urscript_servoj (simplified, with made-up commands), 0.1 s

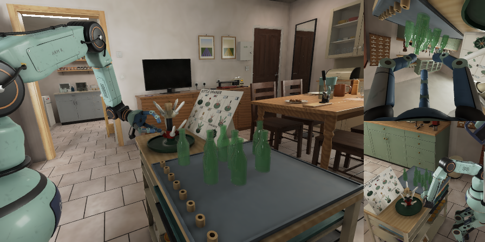R joints -42 52 96 -69 89 86, 435 129 144, 36 -89 -27, 92 29 27, 39, tips 0 -27 147, 24 14 147, -24 14 146. Torso joints 232. Base. Camera 70 -529 344, 59 77 -23, 78 -62 -6
servoj([-0.7257, 0.9131, 1.6809, -1.2036, 1.5497, 1.4968])
rq_move(186)
set_thumb([0.000, -0.027, 0.147])
set_index([0.024, 0.014, 0.147])
set_middle([-0.024, 0.014, 0.146])
set_torso([0.232])
set_base([0.000, 0.000, 0.0000])

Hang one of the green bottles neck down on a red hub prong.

servoj([-0.6561, 0.9798, 1.6970, -1.2571, 1.5490, 1.4914])
rq_move(185)
set_thumb([0.000, -0.027, 0.146])
set_index([0.025, 0.014, 0.146])
set_middle([-0.024, 0.013, 0.146])
